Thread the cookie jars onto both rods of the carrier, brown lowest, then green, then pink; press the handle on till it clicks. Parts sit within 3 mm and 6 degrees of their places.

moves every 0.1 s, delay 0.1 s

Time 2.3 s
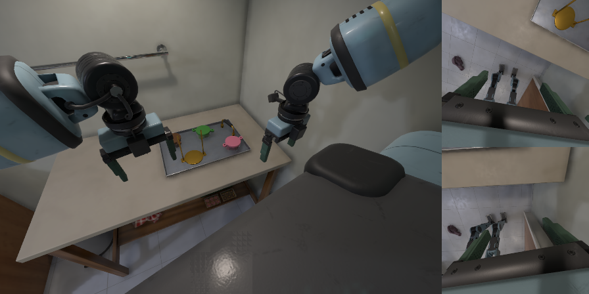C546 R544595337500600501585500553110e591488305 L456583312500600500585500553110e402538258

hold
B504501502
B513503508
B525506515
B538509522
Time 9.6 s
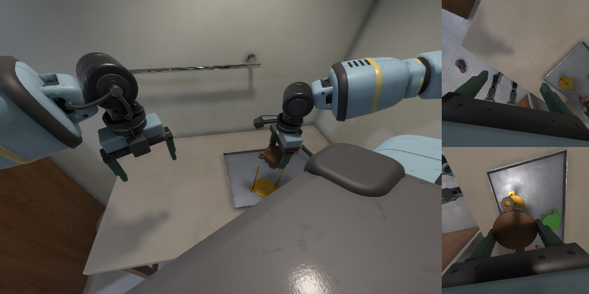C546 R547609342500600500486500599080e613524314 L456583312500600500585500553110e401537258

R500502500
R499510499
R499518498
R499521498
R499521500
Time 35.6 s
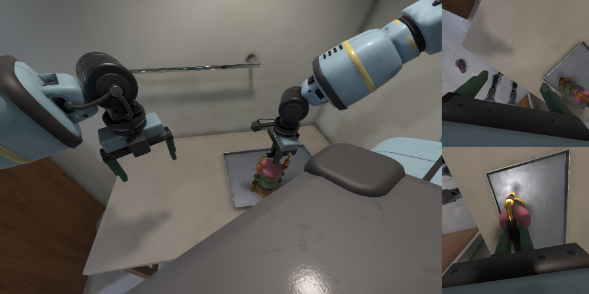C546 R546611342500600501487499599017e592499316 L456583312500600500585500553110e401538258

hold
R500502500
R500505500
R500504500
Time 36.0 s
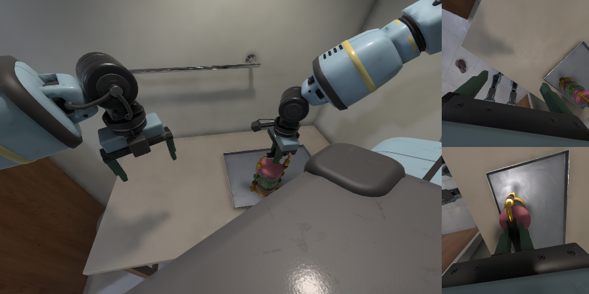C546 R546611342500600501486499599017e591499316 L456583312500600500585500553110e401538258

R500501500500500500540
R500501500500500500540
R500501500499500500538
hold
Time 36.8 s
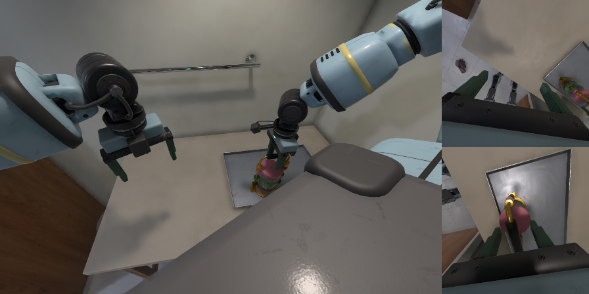C546 R546613342500600501486499599060e591500317 L456583312500600500585500553110e401538258

R501477500
R507471503e514489481
R515471506
R525476511
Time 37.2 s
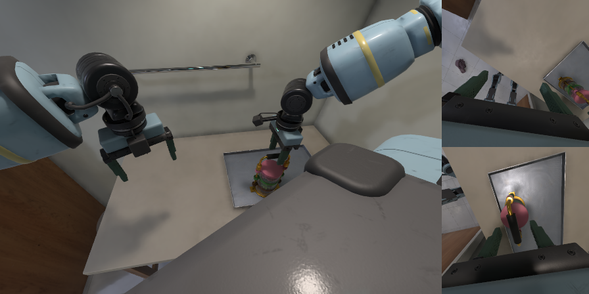C546 R547604343500600501486499599060e595497312 L456583312500600500585500553110e402538258

R533482515
R531489514
R522494510e509501490
R512497506e502499495
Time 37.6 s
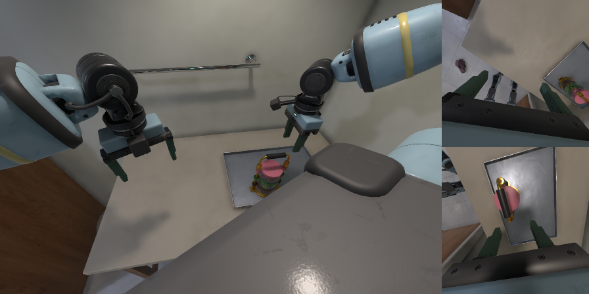C546 R559596348500600501486499599060e606498303 L456583312500600500585500553110e401538258

hold
hold
hold
hold
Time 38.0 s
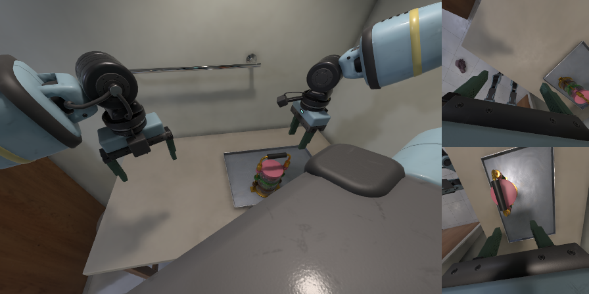C546 R563595349500600500486500599060e607498302 L456583312500600500585500553110e402537258

hold
hold
hold
hold
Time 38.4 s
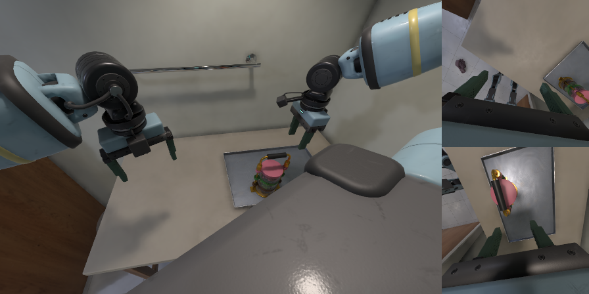C546 R563595349500600501486500599060e607497302 L456583312500600500585500553110e402538258

hold
hold
hold
hold
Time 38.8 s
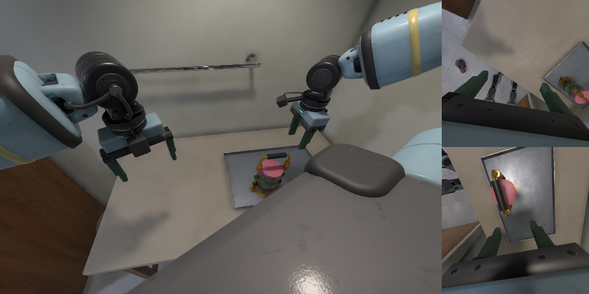C546 R563595349500600501486500599060e606498302 L456583312500600500585500553110e402538258

done
